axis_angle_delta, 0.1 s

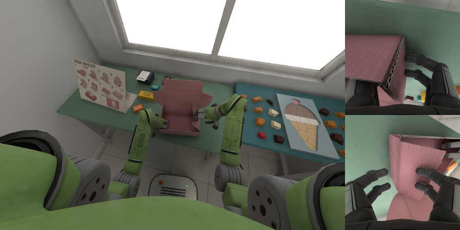R 493 -131 912, 18 43 -89, -11 90 41, 54, tips 18 -36 136, 18 34 135, -18 35 136, -18 -35 136. L 476 124 813, 33 -18 -93, 8 98 -16, 8, tips 19 10 128, 18 -14 128, -18 -12 128, -18 11 129. Base. Head 6 58. Camera 101 7 1560, 53 6 -85, 11 -99 0

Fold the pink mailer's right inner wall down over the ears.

right position: -0.1 2.3 -1.6; rotation: -1.00 0.05 -0.07 0.7; gripper: 5.6; thumb: 0.0 0.0 0.0; index: 0.0 0.1 0.0; middle: 0.0 0.0 0.0; ring: 0.0 0.0 0.0
left position: 0.0 0.0 0.0; rotation: -0.83 0.23 -0.50 0.1; gripper: 0.7; thumb: 0.0 0.0 0.0; index: 0.0 0.1 0.0; middle: 0.0 0.3 -0.1; ring: 0.0 -0.4 -0.2
base: 0.0 0.0 0.0
